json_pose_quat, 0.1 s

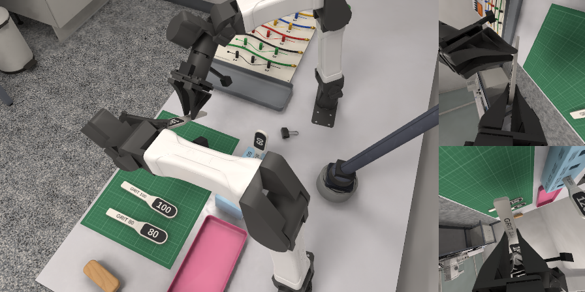R 410 -2 166, 13 78 -61, -95 28 14, 19. L 440 70 203, 25 -81 -53, 4 55 -83, 11. Camera 180 486 836, 16 -52 -84, -96 -29 0
{"right": {"position": [0.410, -0.002, 0.166], "rotation": [0.311, -0.513, 0.736, 0.315], "gripper": 0.019}, "left": {"position": [0.440, 0.070, 0.203], "rotation": [0.118, -0.043, 0.874, -0.470], "gripper": 0.011}}

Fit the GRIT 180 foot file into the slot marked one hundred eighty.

{"right": {"position": [0.409, -0.002, 0.165], "rotation": [0.310, -0.513, 0.736, 0.315], "gripper": 0.009}, "left": {"position": [0.440, 0.069, 0.203], "rotation": [0.117, -0.042, 0.873, -0.472], "gripper": 0.000}}
